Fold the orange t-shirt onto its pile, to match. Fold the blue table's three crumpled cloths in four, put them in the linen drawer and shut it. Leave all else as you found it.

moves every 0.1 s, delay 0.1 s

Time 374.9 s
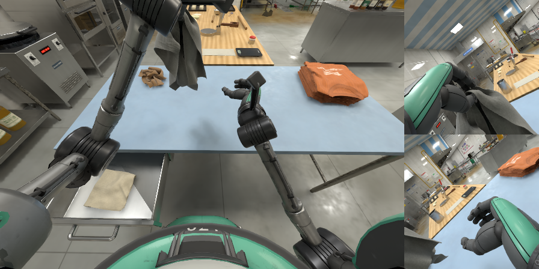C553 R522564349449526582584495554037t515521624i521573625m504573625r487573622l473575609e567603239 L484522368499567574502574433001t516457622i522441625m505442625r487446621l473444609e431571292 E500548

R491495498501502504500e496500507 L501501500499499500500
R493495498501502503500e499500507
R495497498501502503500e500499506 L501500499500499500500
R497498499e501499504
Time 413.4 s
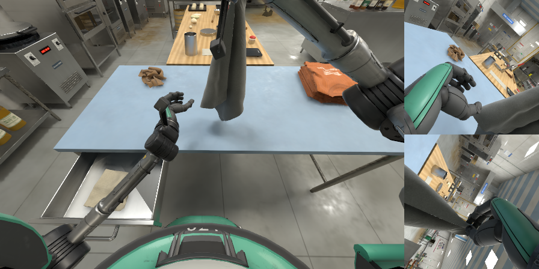C553 R518512366564518575424500565000t516544622i521558625m504555624r487553622l472555609e579536298 L483577349561520577578500438034t515478624i521429625m504428625r487428622l473426609e417600242 E500548

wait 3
L500500498500500501500
R500499500 L500501496501499502500
R500498500 L500501495502498503500
R500497500501501499500 L500501494503498503500
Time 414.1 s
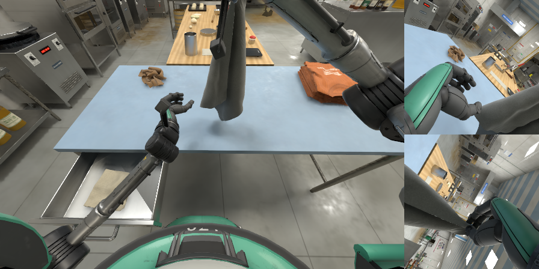C553 R518512366564518575424500565000t516544622i521558625m504555624r487553622l472555609e579536298 L483577348559521578579503439034t515478624i521429625m504428625r487428622l473426609e417600241 E500548

R500497499 L501501493504497504500
R500497499 L501502492504497505500i500501500
R499496499 L501502491504497506500i499500500
R499496499501501500500 L501502490505496506500
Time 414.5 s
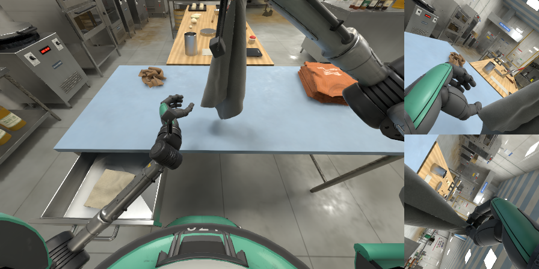C553 R518511366565517574424500566000t516544622i521558625m504555624r487553622l472555609e579535298 L483578345555520581581512443034t515478624i521429625m504428625r487428622l473426609e418601238 E500548

R499495499501501499500 L501503489505496507500
R499495499 L501503488506496507500i501500500e498500494
R499494499501500499500 L501503488506496508500i501500500
R498494499501501499500 L501503488506495508500i500501500l500501500
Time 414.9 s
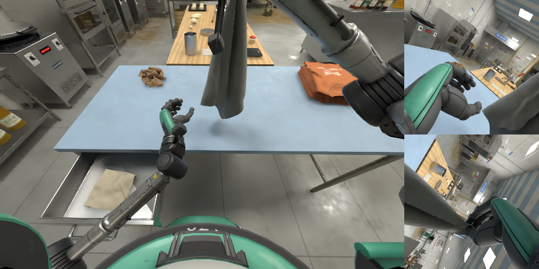C553 R518509366566515574425500566000t516544622i521558625m504555624r487553622l472555609e578534298 L483579340548519586582524448034t515478624i521429625m504428625r487428622l473426609e418601235 E500548

R498494498501501499500 L502503488507495508500m500501500
R498494498501501499500 L502503488507495509500
R498494498501501499500 L502504489507494509500
R497493498501501499500 L502503489507494509500i500499500
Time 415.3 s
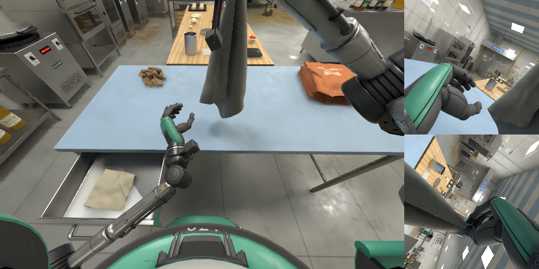C553 R517506365567513573426500567000t516544622i521558625m504555624r487553622l472555609e576533299 L483581335538515591582541459033t515478624i521430625m504429625r487428622l473427609e419601232 E500548

R497493497501501499500 L503503490508494510500
R497493497501501499500 L503503491508494510500i501500500
R496494497502502499500 L503503493508494510500t500499500
R496494497 L503502494508494510500
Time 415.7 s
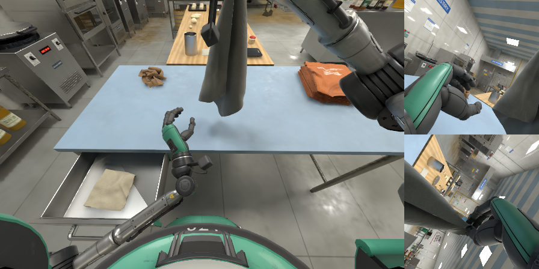C553 R516503364569511572428500569000t516544622i521558625m504555624r487553622l472555609e574531300 L484582331528509596577557472033t515477624i521429625m504429625r487428622l473427609e420602232 E500548

R496493496501501499500 L503502496508494511500
R496493496501501499500 L504502497508494511500i499501500r500501500
R496494496502501499500 L505501498508494511500i499500500
R496494496502502498500 L505501500509493512500
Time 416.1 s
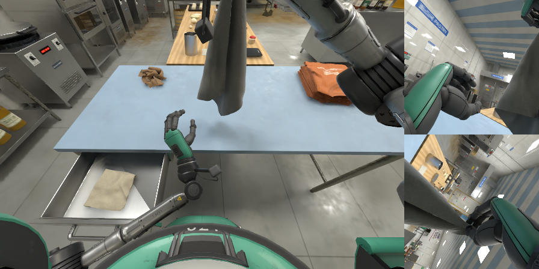C553 R514500362570508571429500570000t516544622i521558625m504555624r487553622l472555609e572529300 L485582330518501598569571486032t515477624i521430625m504429625r487429622l473427609e422602234 E500548

R495494496 L506501500510492513500
R494494496501501498500 L507501500510493513500
R494495495502501498500 L508502500509493513500
R494495494 L509501500509493512500i500501500l500501500
